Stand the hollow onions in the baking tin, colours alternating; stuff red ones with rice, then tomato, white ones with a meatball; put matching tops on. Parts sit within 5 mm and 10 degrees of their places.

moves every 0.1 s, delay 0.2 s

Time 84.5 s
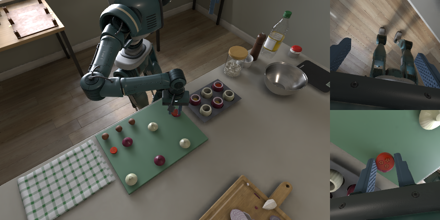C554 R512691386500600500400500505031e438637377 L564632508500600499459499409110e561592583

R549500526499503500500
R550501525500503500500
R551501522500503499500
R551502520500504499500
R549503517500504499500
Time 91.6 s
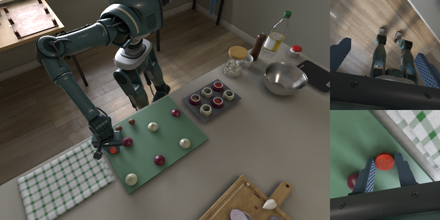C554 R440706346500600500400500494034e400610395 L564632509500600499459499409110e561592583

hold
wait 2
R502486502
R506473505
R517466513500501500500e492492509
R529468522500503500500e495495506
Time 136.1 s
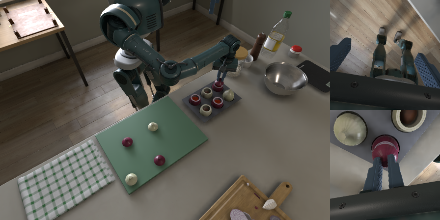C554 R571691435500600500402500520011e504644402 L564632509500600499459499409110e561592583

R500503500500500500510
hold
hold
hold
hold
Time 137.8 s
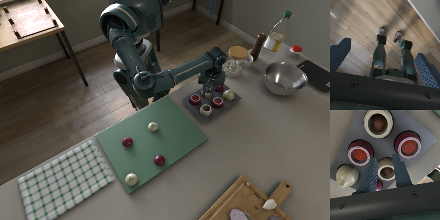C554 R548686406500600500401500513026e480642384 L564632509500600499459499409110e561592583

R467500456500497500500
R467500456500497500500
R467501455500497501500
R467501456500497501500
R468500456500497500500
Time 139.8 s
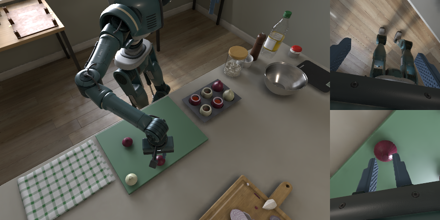C554 R491696333500600501400500494026e431632378 L564632509500600499459499409110e561592583

R500513501
R501514501
R501510500
R500506500
hold
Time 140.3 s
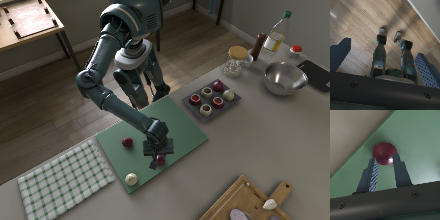C554 R491701333500600501400500494026e431633378 L564632508500600499459499409110e561592583

hold
R500500500500500500483
hold
hold
hold
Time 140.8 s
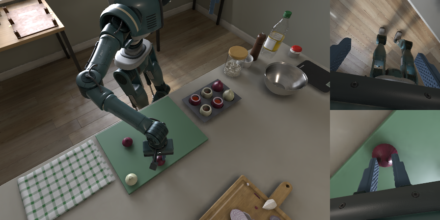C554 R490702334500600500400500494019e431633378 L564632509500600499459499409110e561592583

hold
hold
R502487502
R505474506
R514467515499501500500
R524469526500502500500
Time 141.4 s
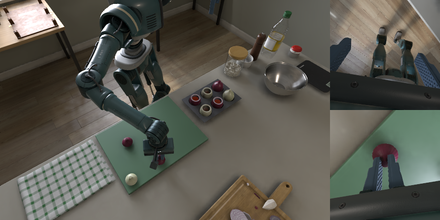C554 R491698334500600501400500494011e431633378 L564632508500600499459499409110e561592583

R532476534500503501500
R534485537500504501500
R537491540500504500500
R537494540500504500500e523505498
R538497540500503500500e529504498
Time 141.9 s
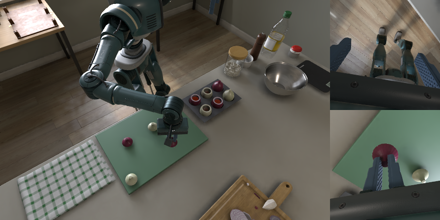C554 R506686349500600500400500499011e435633377 L564632509500600499459499409110e561592583

R537499540500503500500e530507500
R537500540500503500500e533510502
R537500540501504500500e536507503
R538500539501504500500e538507505
R538500539500503500500
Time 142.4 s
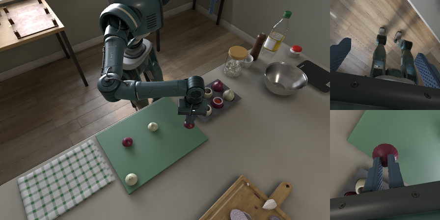C554 R527685369500600500400500505011e450636376 L564632508500600499459499409110e561591583

R537500539500503500500
R537500540500503500500
R538500540500504500500
R538501540500504500500
R536502537500503500500
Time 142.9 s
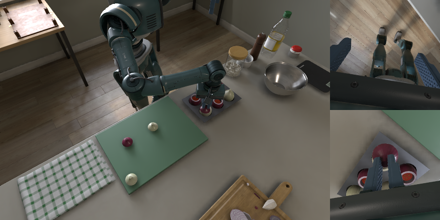C554 R547685390500600500401500512011e471640380 L564632508500600499459499409110e561592583

R531503533500503499500
R524504526500504499500
R517504518
R509502509500502500500
hold
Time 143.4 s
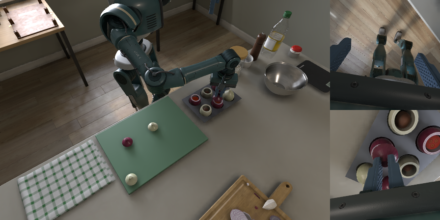C554 R564686406500600500402500518011e490641389 L564632509500600499459499409110e561592583

hold
hold
hold
R501510499
R501518499
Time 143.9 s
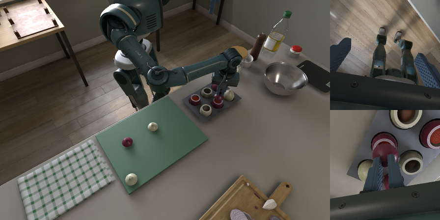C554 R565687408500600500402500519011e492642391 L564632508500600499459499409110e561592583

R500519499
R500514500
R500508500
R500503500500500500510
hold
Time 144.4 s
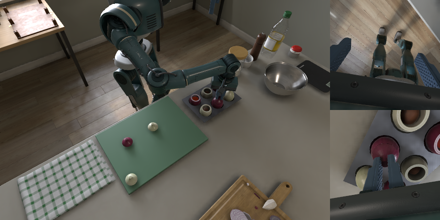C554 R565694407500600500402500519011e492644392 L564632508500600499459499409110e561592583

hold
hold
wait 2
R498487499
R492476497
R474479489499498500500
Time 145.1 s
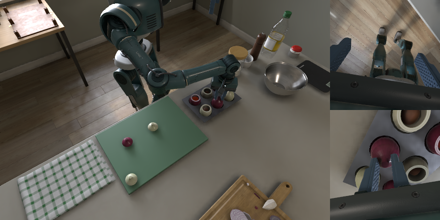C554 R565694407500600500402500519021e492645392 L564632509500600499459499409110e561592583

R456490482500496500505
R446497477500496500500
R445499476500496500500
R446500478500495501500
R445500478501495501500
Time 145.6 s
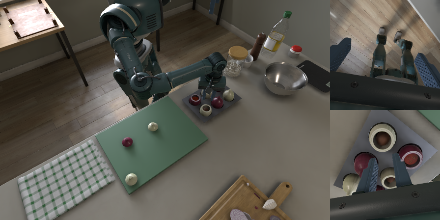C554 R547686400501600499401501515026e477642383 L564632508500600499459499409110e561592583

R445500477501496501500
R446501477500496501500
R446502477500496501500
R447502478501496500500
R446504477501495500500
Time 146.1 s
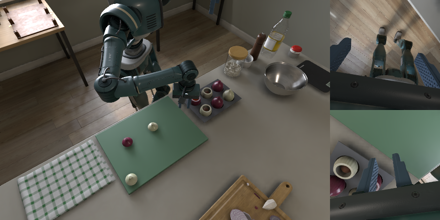C554 R518686389500600499400500506026e447637377 L564632508500600499459499409110e561592583

R447506478500495500500
R451511480500496500500
R457515482500496500500
R470518487500496500500
R483518492500496500500
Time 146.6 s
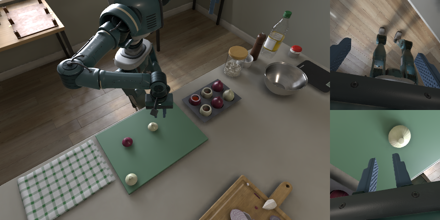C554 R490690378500600500400500498026e418624382 L564632509500600499459499409110e561592583

R493512496
R498504499500499501500
R500500500
hold
R500501500
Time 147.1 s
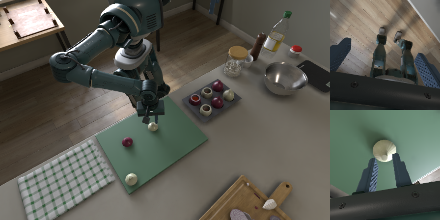C554 R483696375500600500400500493026e412620386 L564632509500600499459499409110e561592583

R501507500
R501513499
R501514499
R500510500
R500505500
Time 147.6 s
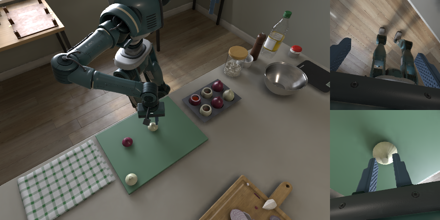C554 R484699375500600500400500493026e413620385 L564632509500600499459499409110e561592583

R500502500
hold
R500500500500500500483
hold
hold
hold
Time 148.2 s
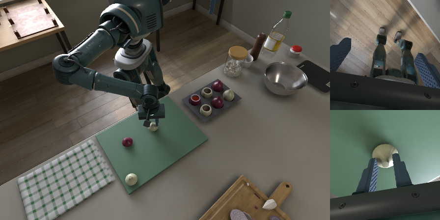C554 R484701375500600500400500493025e413621384 L564632508500600499459499409110e561592583

hold
hold
R502486502
R506473505
R518466513500502500500
R530469522500504500500
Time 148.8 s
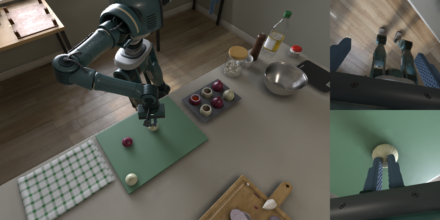C554 R484699375500600500400500493011e413621385 L564632508500600499459499409110e561592583

R539476529500504500500
R543485532500504500500
R545491533500504500500
R546495533500504501500e558525491
R547497533500504500500e558519495
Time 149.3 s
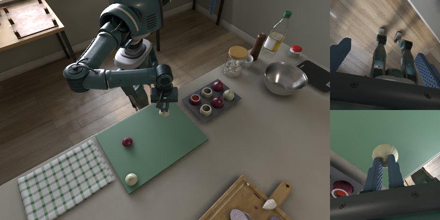C554 R500686387500600500400500499011e425629379 L564632508500600499459499409110e561592583

R547499533499505500500e559516500
R545500533499505500500e559517506
R546500534500504500500
R546501533500504499500
R545501533500505499500
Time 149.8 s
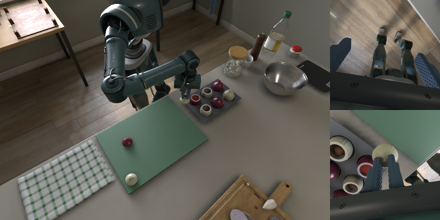C554 R525684403499600499400499508011e456639377 L564632508501600499459499409110e561592583

R543502532500505500500
R540502529500504500500
R531504523500504499500
R521504515500504499500
R510503507
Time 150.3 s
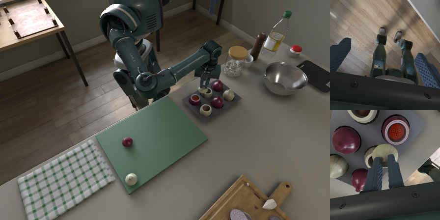C554 R549685420499600500401499516011e484644386 L564632509500600499459499409110e561592583

hold
R500500500500500499500
hold
R500502500
R501509500
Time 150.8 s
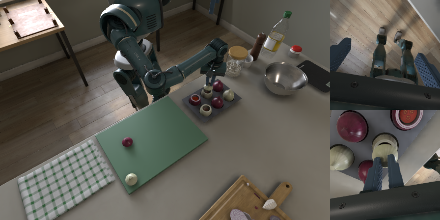C554 R554686424500600500402500520011e489645390 L564632508500600499459499409110e561592583

R501517500
R500518500
R500514500
R500507500
R500503500500500500510
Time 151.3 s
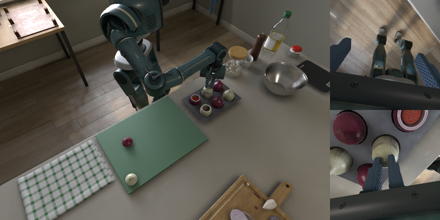C554 R555692424500600500402500520011e488647390 L564632508500600499459499409110e561592583

R500500500
hold
hold
hold
hold
R499487499
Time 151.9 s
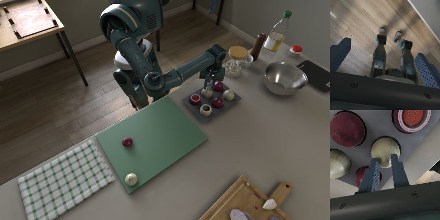C554 R555694424500600500402500520021e488648390 L564632509500600499459499409110e561592583

R496477494
R484479480500499500500
R471490465500498500505
R465496456501497500500
R464498455501497500500
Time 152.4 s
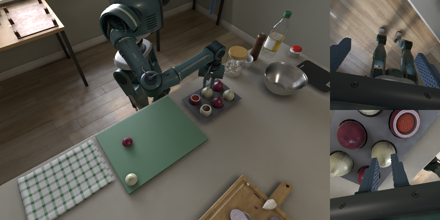C554 R550687419500600499402500519021e486645388 L564632509500600499459499409110e561592583

R465500456500497501500
R465500457500497501500
R465500456500498500500
R464500456500498500500
R465500456500497500500
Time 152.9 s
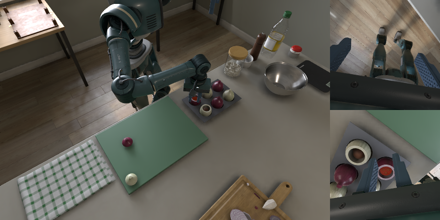C554 R531686396500600500401500513026e461641378 L564632509500600499459499409110e561592583

R465501456500497500500
R466500456500498500500
R466500456500498500500
R466500457500497500500
R465501456500497500500
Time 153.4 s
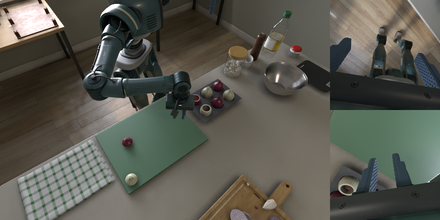C554 R511686373500600500400500509026e438634377 L564632509500600499459499409110e561592583

R465500456500497500500
R466500456500497500500
R466500456
R466501455500498500500
R466501456500497500500
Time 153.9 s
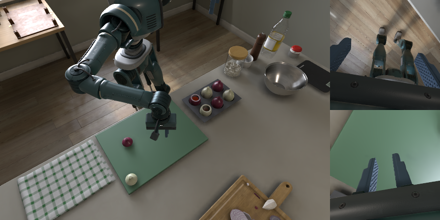C554 R492686350500600500400500503026e424628380 L564632509500600499459499409110e561592583

R465502455499497500500
R466504456499497500500
R466507456499497500500
R469512459500497500500
R473516464500497500500
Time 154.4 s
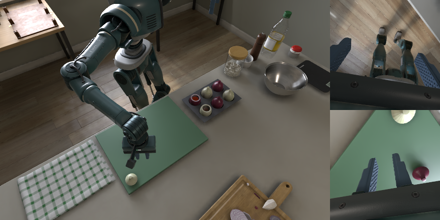C554 R473687327500600500400500499026e420626381 L564632509500600499459499409110e561592583

R482519475499497500500
R491518486499497500500
R497511495
hold
R500501500
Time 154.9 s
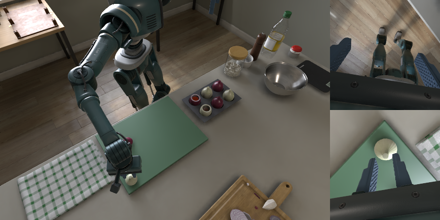C554 R462695314500600500400500494026e425630379 L564632508500600499459499409110e561592583

hold
R500502500
R500507501
R500513501
R500514501
R500511500
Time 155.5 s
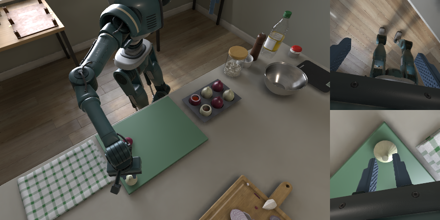C554 R462697314500600500400500493026e426630379 L564632509500600499459499409110e561592583

hold
R500502500
hold
R500500500500500500483
hold
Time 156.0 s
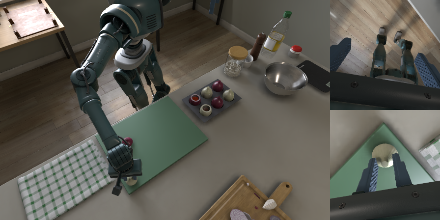C554 R461701314500600500400500493026e427632379 L564632509500600499459499409110e561592583

hold
hold
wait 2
R502487502
R505474506
R514466516500501500500
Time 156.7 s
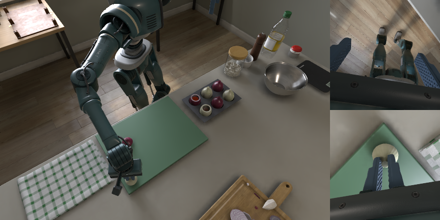C554 R461701314500600500400500493011e427632379 L564632508500600499459499409110e561592583

R525469527500503500500
R533477534500503501500
R537485538500503501500
R539491540501503500500
R539494540501504500500
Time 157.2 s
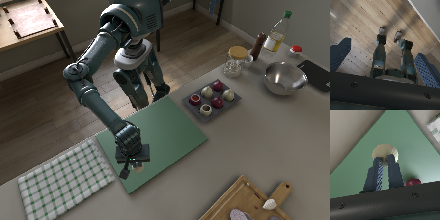C554 R472687324500600500400500496011e422627380 L564632509500600499459499409110e561592583

R539497540501504500500
R540499539500503500500
R539500539500503500500e518507495
R539500540500503500500e523507495
R539500539500503500500e527508495
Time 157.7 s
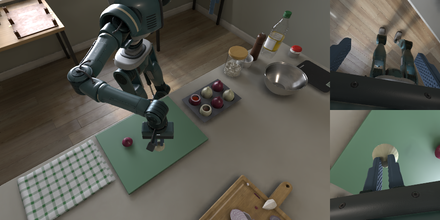C554 R493685344500600500400500503011e427630379 L564632509500600499459499409110e561592583

R539501539501503500500
R540500539500503500500
R539500539500503500500
R539500539500503500500
R539500539500503500500
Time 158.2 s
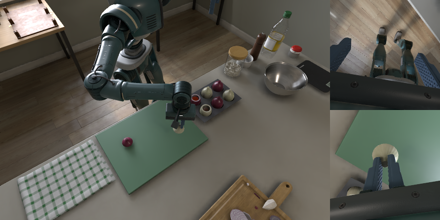C554 R515685364500600500400500508011e441634377 L564632508500600499459499409110e561592583

R540500539500503500500
R539501539500504500500
R537502537
R534502533500503499500
R526504526500504499500
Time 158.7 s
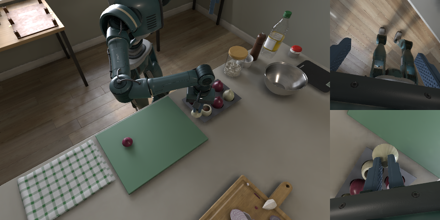C554 R536685384499600500401499515011e462640378 L564632508500600499459499409110e561592583

R518504518
R509503509500502500500
hold
hold
hold
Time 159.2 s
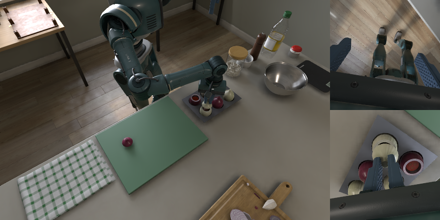C554 R549687396500600500402500520011e476642382 L564632509500600499459499409110e561592583

R500509499
R501518499
R501519499
R500514500
R500507500
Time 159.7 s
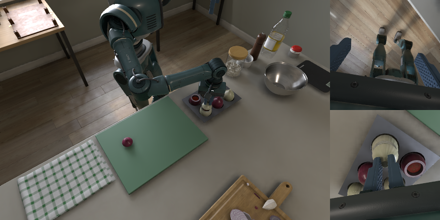C554 R549690396500600500402500520011e475644383 L564632509500600499459499409110e561592583

R499503500500500500510
hold
R500500500
hold
hold
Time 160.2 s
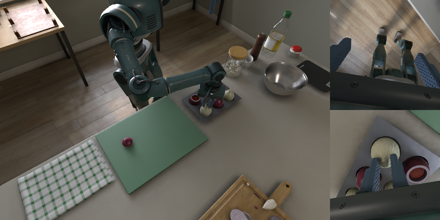C554 R549694396500600500402500520021e475645383 L564632509500600499459499409110e561592583

hold
R499488500
R495477498
R479479490500498500500
R461489482500497500505
R451497477501496500500
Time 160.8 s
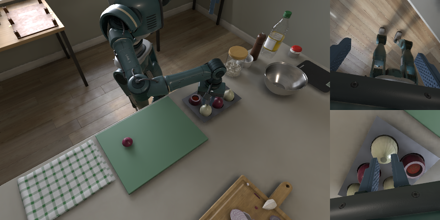C554 R547688395500600500402500520021e475643382 L564632509500600499459499409110e561592583

R450499477501496500500
R451499478500497501500
R451499478500497501500
R451500478500496500500
R451501478501496500500
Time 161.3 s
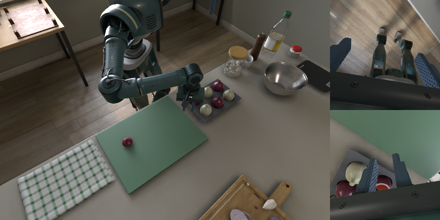C554 R522686384500600500401500513026e450639377 L564632509500600499459499409110e561592583

R451501478501497500500
R451500477500497500500
R451500478500497500500
R451501479500496501500
R451502478500496500500
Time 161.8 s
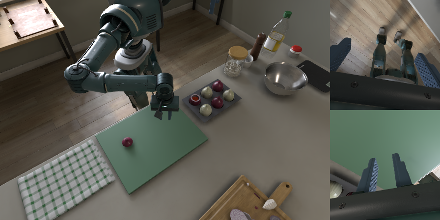C554 R496686373501600500400501506026e423628380 L564632508500600499459499409110e561592583

R452503478501497500500
R452505477501497500500
R453508478500497500500e476485519
R456512479500497500500
R463515482500496500500
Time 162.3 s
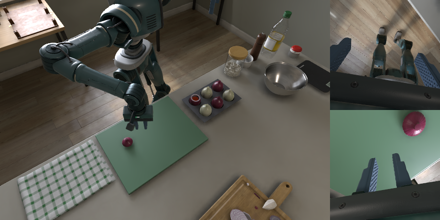C554 R470688362500600500400500500026e404614391 L564632509500600499459499409110e561592583

R474517488500496500500
R486517494499497500500
R495511497
R499504499500499500500
hold
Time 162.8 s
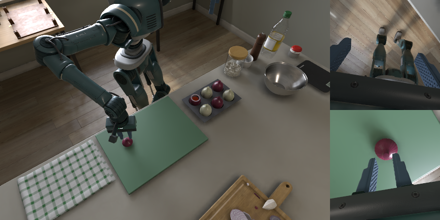C554 R455695356500600500400500494026e398611396 L564632509500600499459499409110e561592583

hold
R500506499
R500513499
R500515499
R500511500
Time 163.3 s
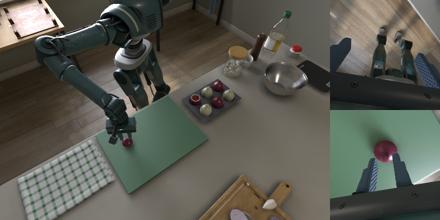C554 R455697355500600500400500493026e399611396 L564632509500600499459499409110e561592583

R500505500
hold
hold
R500500500500500500483
hold
hold
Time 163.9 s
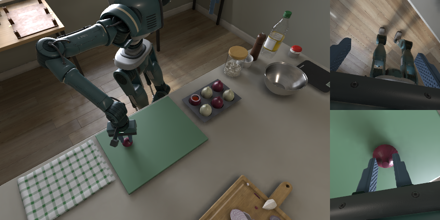C554 R455701355500600500400500493026e400612395 L564632509500600499459499409110e561592583

hold
hold
hold
R502486502
R507472505
R519466514500502501500
